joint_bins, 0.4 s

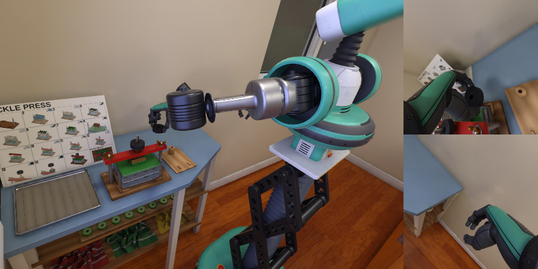R joints 81 65 -112 116 -145 43 -113, 446 -217 153, -1 0 -100, 98 18 -1, 18, tips 15 30 125, 24 63 125, 6 63 126, -10 40 66, -21 39 60. L joints 65 65 -84 107 35 -70 66, 495 331 193, -5 20 -98, -97 -26 0, 47, tips 15 -16 124, 24 -78 125, 6 -78 125, -10 -43 56, -22 -42 51. Torso joints 423. Base. Camera -253 808 718, 60 -61 -52, -63 -76 15

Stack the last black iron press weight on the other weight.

128 128 128 128 128 128 128 47 128 128 128 128 128 128 128 128 128 128 128 128 128 128 128 136 185 137 151 156 147 94 86 128 128 128 128 128 128 128 128 128 128 128 128 128 128 128 128 128 128 128
